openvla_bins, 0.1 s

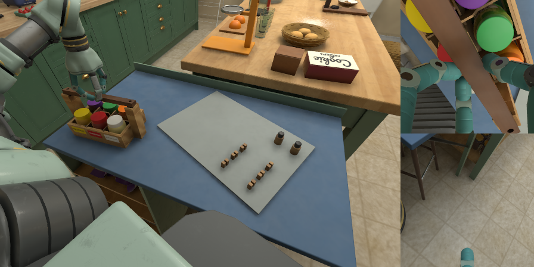R 508 323 137, -2 -20 98, 99 16 5, 142, tips 0 -82 147, 71 41 147, -71 41 147. L -330 -119 629, -2 74 67, 27 -65 72, 18, tips 0 25 147, 10 -9 143, -8 -10 144. Base. Head 38 46. Camera 522, 0 -69 -72

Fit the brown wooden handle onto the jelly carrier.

128 128 128 128 128 128 255 128 128 128 128 128 128 128 128 128 128 129 129 135 130 127 7 128 128 128 128 128 128 128 128 128 128 128 128 128 128
